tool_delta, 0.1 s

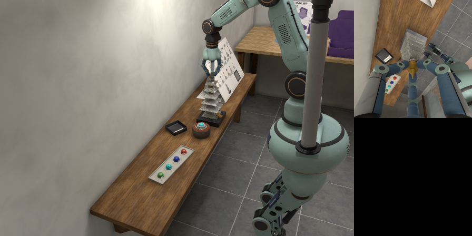R 143 684 1460, 0 100 0, 85 0 -52, 20, tips 0 -19 146, 15 8 146, -16 8 146. Base. Camera 961, -3 54 84, 100 5 0

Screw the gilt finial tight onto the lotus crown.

R499501500500500500499t500499500i501500500m499501500 B500500500
